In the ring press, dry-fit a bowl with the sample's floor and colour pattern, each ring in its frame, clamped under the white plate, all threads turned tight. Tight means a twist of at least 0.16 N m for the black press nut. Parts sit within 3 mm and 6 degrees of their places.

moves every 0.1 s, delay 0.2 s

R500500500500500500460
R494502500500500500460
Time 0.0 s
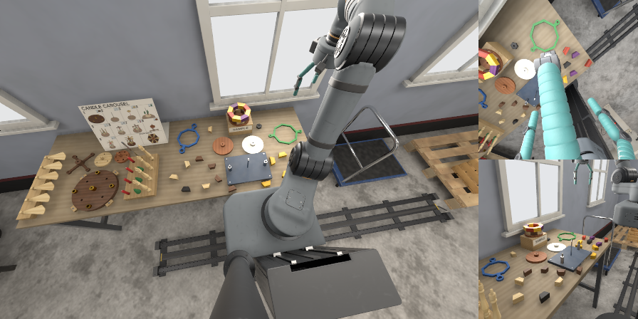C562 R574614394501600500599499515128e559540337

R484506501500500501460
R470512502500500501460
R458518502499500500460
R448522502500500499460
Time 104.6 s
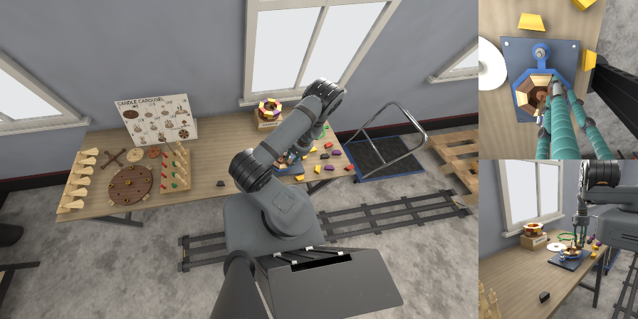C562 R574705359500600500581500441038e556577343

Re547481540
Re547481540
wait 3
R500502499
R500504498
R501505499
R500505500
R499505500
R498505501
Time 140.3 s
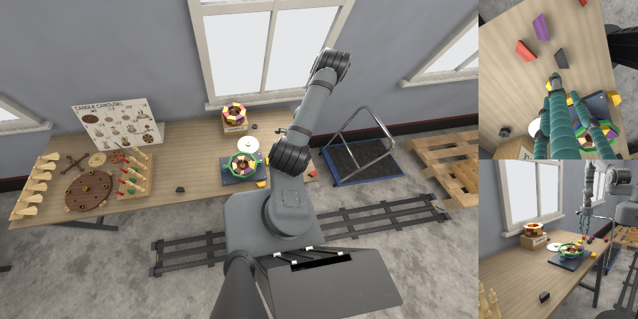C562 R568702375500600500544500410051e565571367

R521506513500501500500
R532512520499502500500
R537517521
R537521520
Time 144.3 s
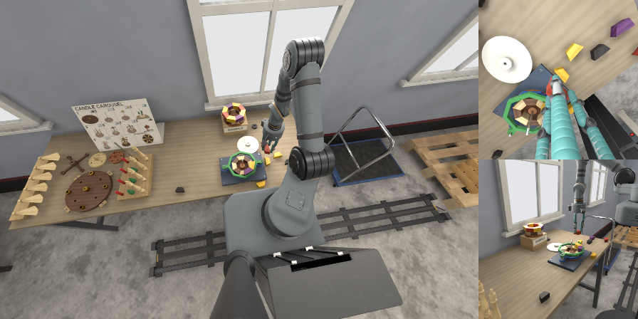C562 R534692373501600500597499523040e539561363

R468511490500485500500
R481513492500492501500
R488514495500496501500
R494509499
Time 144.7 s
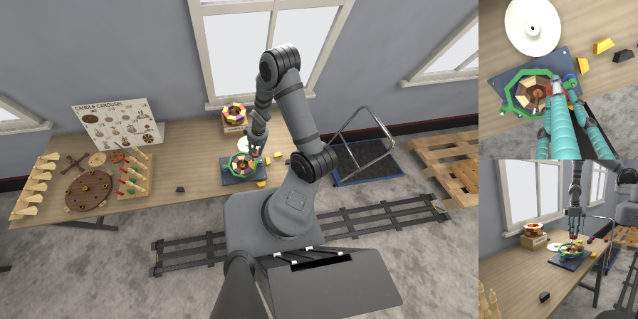C562 R517695368501600500586499551040e524563358

R499503500
hold
hold
hold
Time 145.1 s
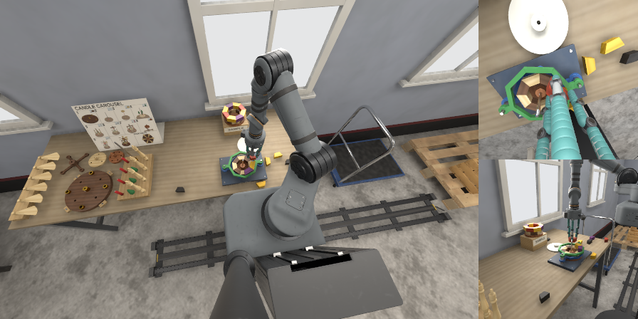C562 R515699367500600500585500553040e520567359

hold
hold
R499500500
hold
hold
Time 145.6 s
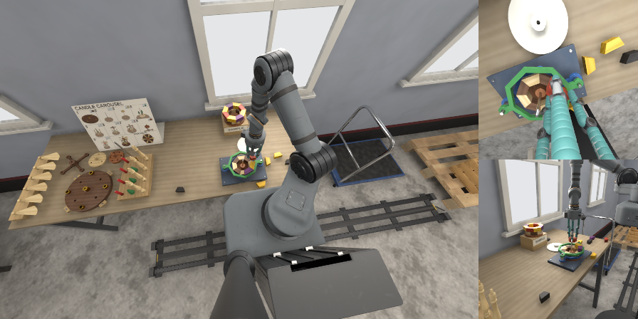C562 R515699367500600500585500553040e520567359

hold
hold
R499501500
R497503499
R496504499
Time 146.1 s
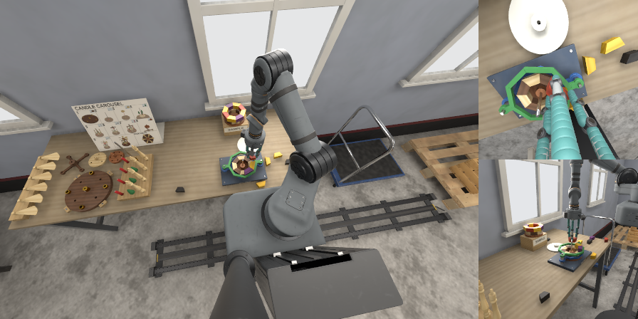C562 R515699367500600500585500552040e520567359

R498504499
R500504499
R500505500
R500505500
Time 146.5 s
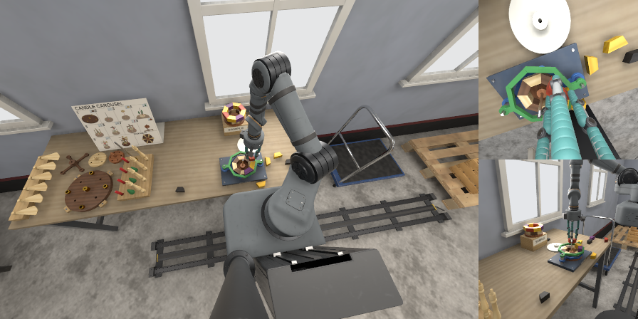C562 R514700367500600500585500552040e519568359

R500505500
R500505500
R500505500
R500504500
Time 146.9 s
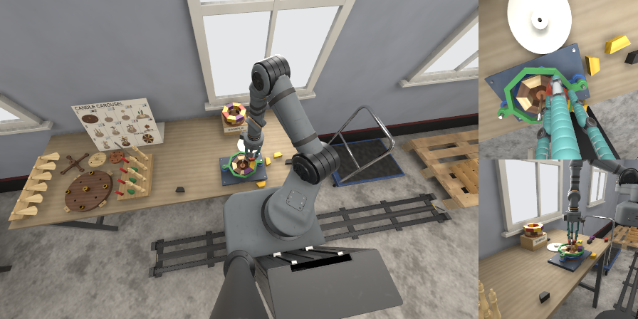C562 R514703367500600500585500552040e519570359

R500503500
R501503500
R501504500
R502505500
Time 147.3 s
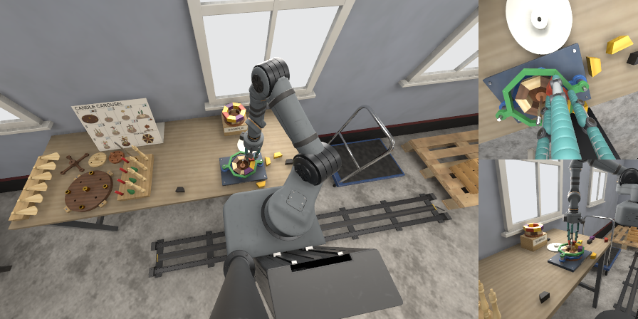C562 R514704367500600500585500552040e519572359

R502505500
R502505499
R501504500
R501503500
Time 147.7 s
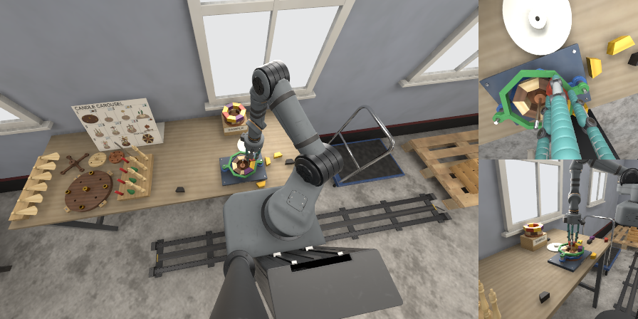C562 R515706367500600500585500552040e520574359

hold
R500501500
hold
hold
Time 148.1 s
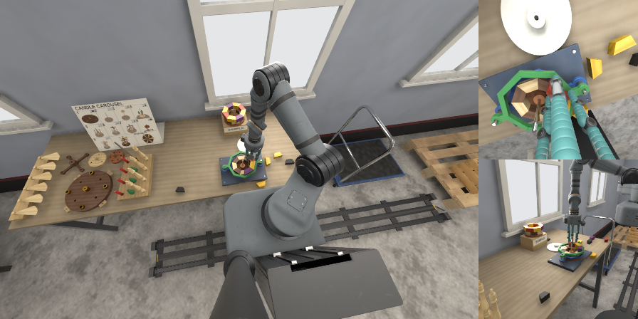C562 R515707367500600500585500552040e520576359

R500500500
hold
hold
hold
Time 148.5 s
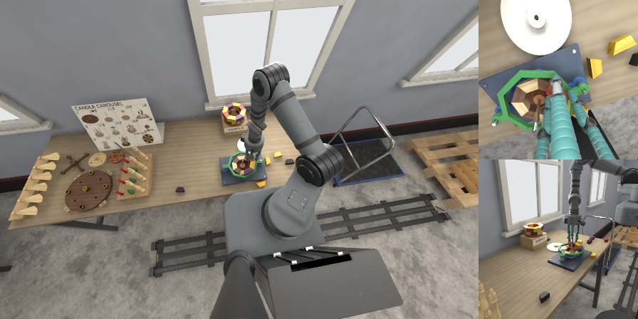C562 R515707367500600500585500552040e520576359

R500500500500500500511
hold
hold
hold
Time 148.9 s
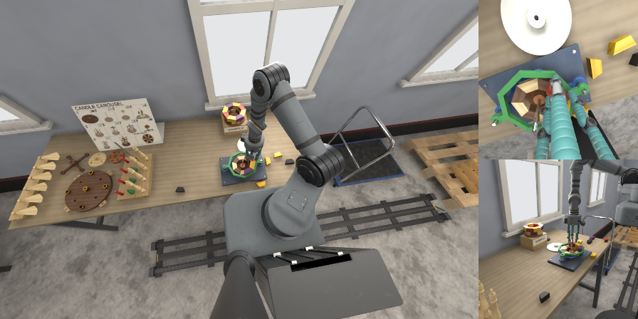C562 R515707367500600500585500552043e520576359

hold
R500495500
R501487500
R506482502500499500500
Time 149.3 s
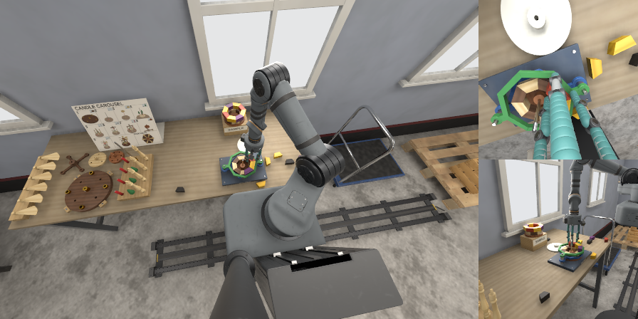C562 R515707367500600500585500552052e520576359

R514482504500498500500
R526487507499497500500
R537493510499495500500
R545501513500493500500
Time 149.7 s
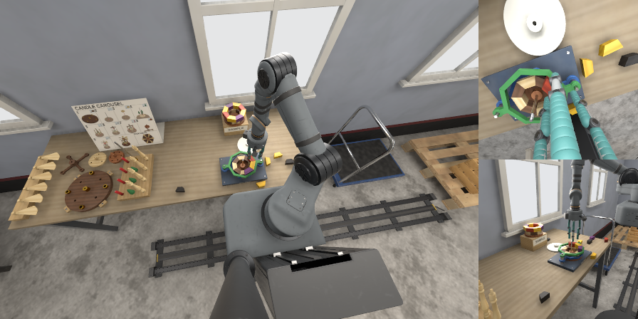C562 R519700368500600501584500554052e524569359

R551508515500492500500
R554514514500492500500
R552519515500491500500
R545522514500492499500
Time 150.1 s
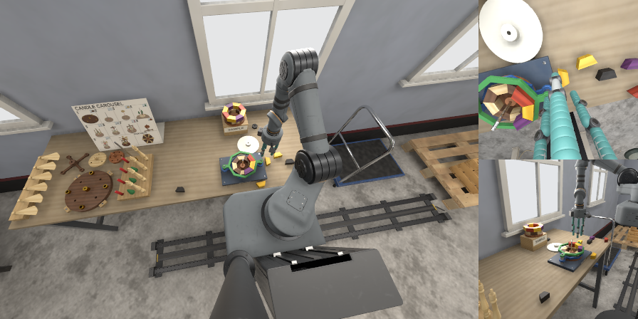C562 R540701373499600500578501563052e540569365

R535524511501495499500
R524523508501497499500
R514520506
R506514504
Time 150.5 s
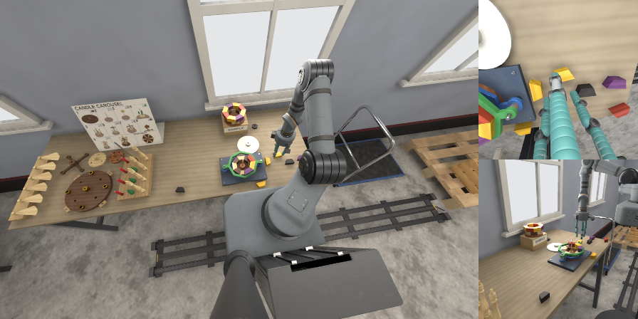C562 R558712377500600500571500570052e558578369

hold
R500500501501499500500
hold
R500500501500500500500
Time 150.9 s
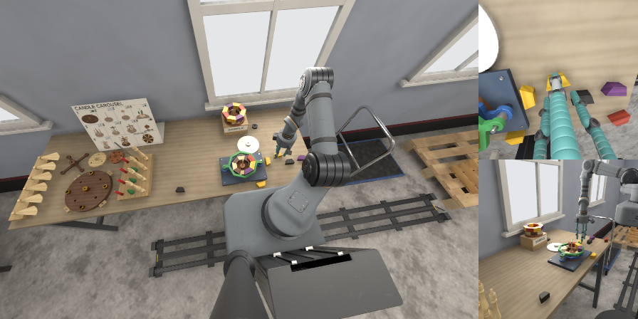C562 R561717378500600500570500571052e561585369

R499505501
R498513501
R498516501500499500500
R500513501500499500460
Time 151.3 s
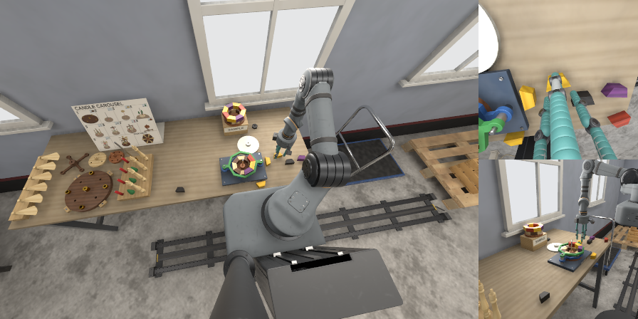C562 R561718379500600500570500571052e561585369

R500507500500500500460
R500502500500500500460
R500500500500500500460
R500500500500500500490
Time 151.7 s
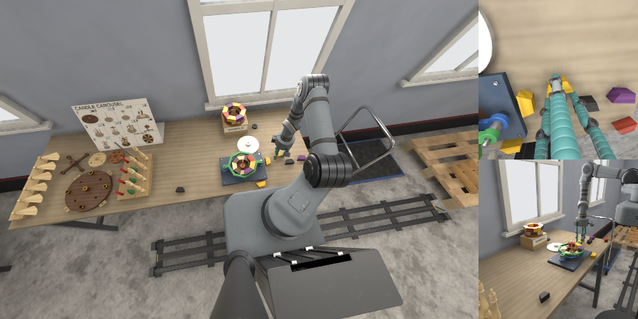C562 R560723379500600500570500572043e561591370

R500500500500500500490
R500500500500500500490
R500500500
hold
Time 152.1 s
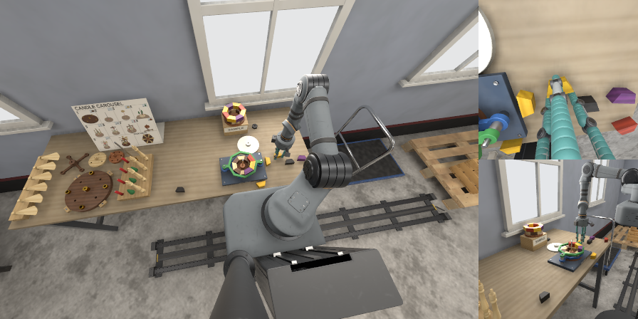C562 R560723379500600500569500572041e561591370

R500494500
R499484500500501500500
R496475498500502500500
R492470495500503500500
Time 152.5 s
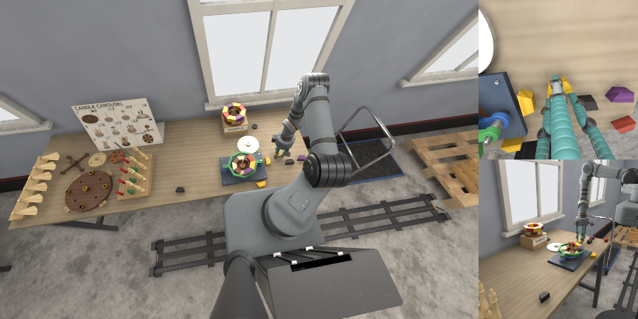C562 R560721379500600500570500572040e561590370

R487469492500504500500
R481471488500505500500
R476475484499507500500
R472477481499508500500
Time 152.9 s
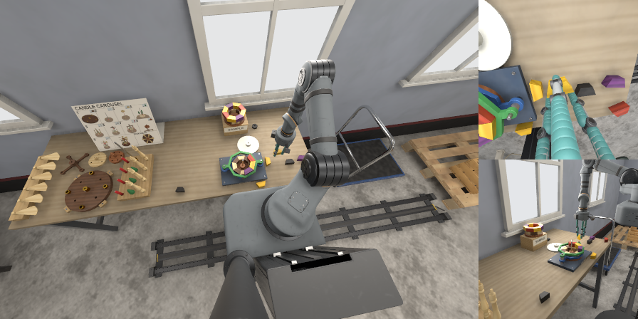C562 R556708377500600501573499568040e558578368

R467480480499508500500
R464483477500509500500
R460486475500510500500
R457488472500512500500
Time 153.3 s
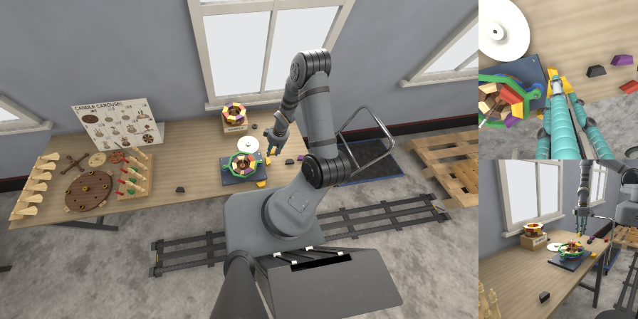C562 R545699370501600500580499560040e547567360

R454492470499512501500
R451495470499512500500
R452499471500511500500
R453503472500509500500
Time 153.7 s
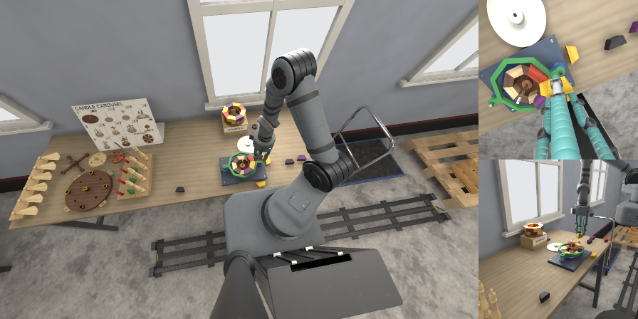C562 R522692357500600500590500544040e531561349

R458505476499507500500
R466507480499505500500
R474510487500503501500
R483513492500502501500
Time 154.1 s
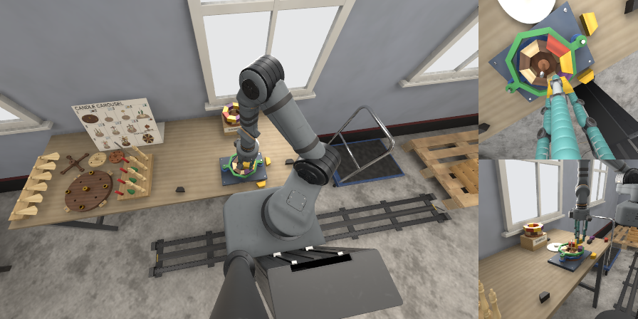C562 R503694345501600500595499531040e510562342

R491510496
hold
Re514504492
Re513503493
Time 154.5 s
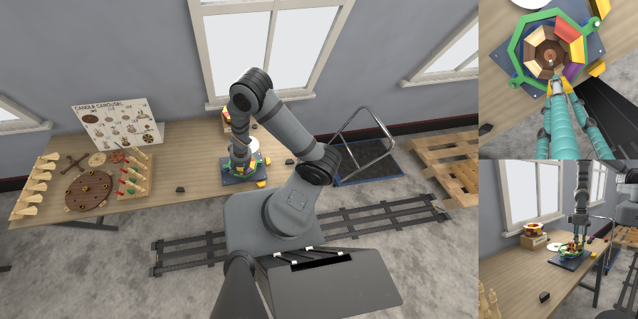C562 R497699342500600500596500529040e504567338

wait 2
Re511502494
R501500500
Re511502494
R501500500
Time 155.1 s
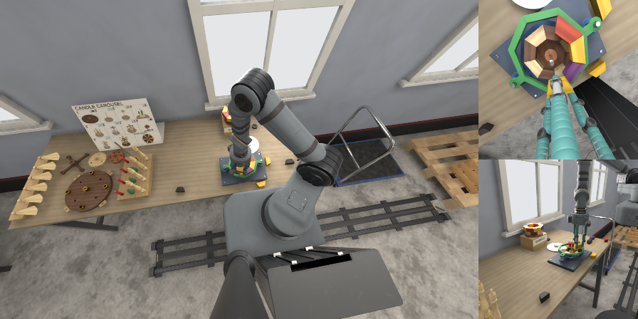C562 R497699342500600500596500529040e505567337

Re510503494
Re511502494
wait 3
R498502501
R496503502500501500500
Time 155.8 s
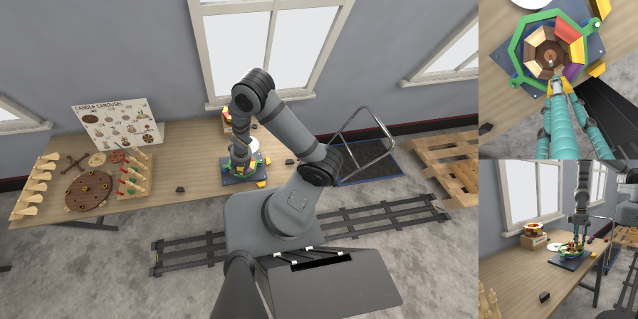C562 R497699342500600500596500529040e505567337

R496503503
R498504502
R500505500
R501505499
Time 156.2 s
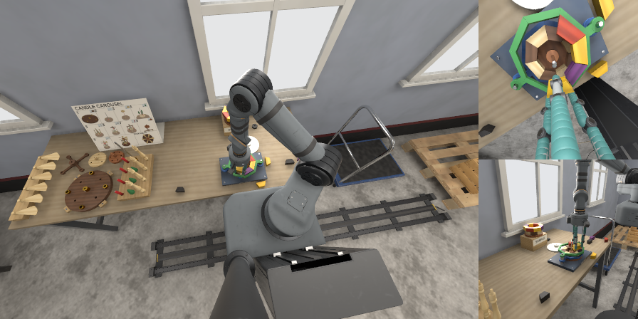C562 R496700343500600500596500528040e504568338

R500505500
R500505500
R500504500
R500504500
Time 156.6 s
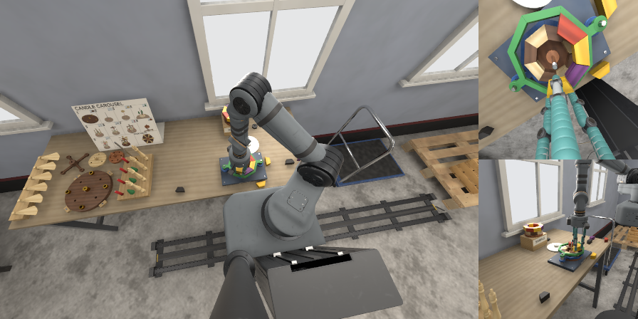C562 R496702343500600500596500528040e504570338

R500504500
R500504500
R500504500
R500504499
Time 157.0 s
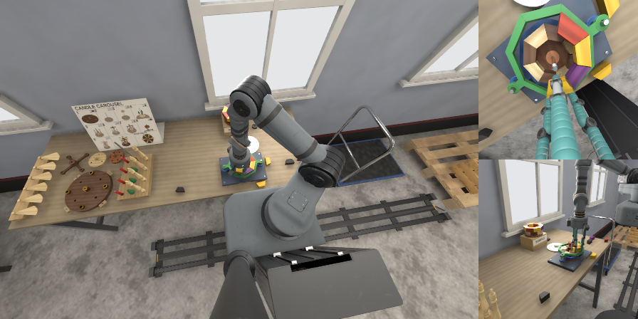C562 R496704343500600500596500528040e504572338

R501504499
R501505498
R501505498
R501504498
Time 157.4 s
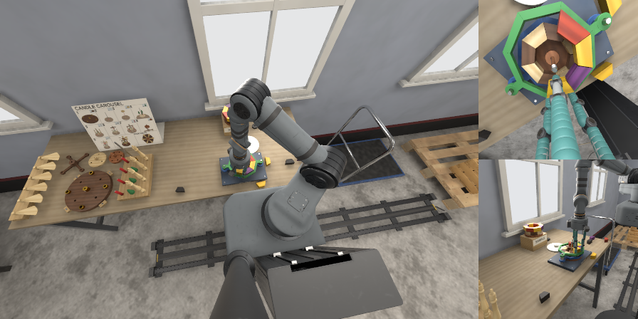C562 R496706342500600500596500528040e504574338

R500503499
R500502500
hold
hold
